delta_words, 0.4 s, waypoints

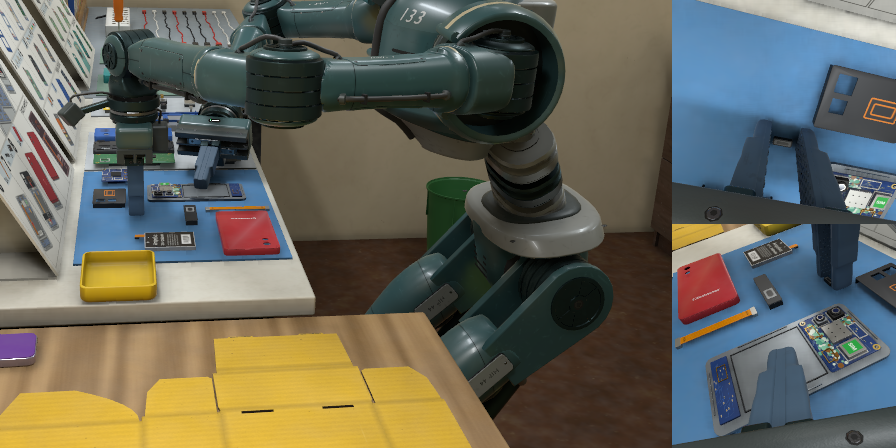R -178 469 1452, -9 43 -90, -100 -1 10, 0. L -256 473 1344, 1 100 0, -18 0 98, 21. Base. Camera 487, 2 34 94, 100 -5 0

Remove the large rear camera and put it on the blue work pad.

R down 14 away 2 tipaway 2 tipright 1 L right 3 up 31 away 23 tipaway 0 open 7 B500500500
